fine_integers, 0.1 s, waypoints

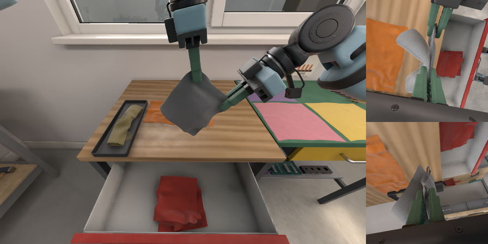R 535 -113 953, 1 66 -75, -100 1 0, 8. L 539 -33 1030, 0 -19 -98, -100 4 -1, 4. Base. Head 0 42. Camera 247 0 1147, 74 0 -67, 0 -100 0
53456,-11301,95338,-17892,18138,6734,806,53929,-3300,102997,20856,-21652,2044,361,0,0,0,-16,7331

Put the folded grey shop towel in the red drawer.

53355,-12119,96603,-18449,18695,6028,473,53930,-2797,102973,20385,-21161,2932,0,38,-3,0,-16,7439
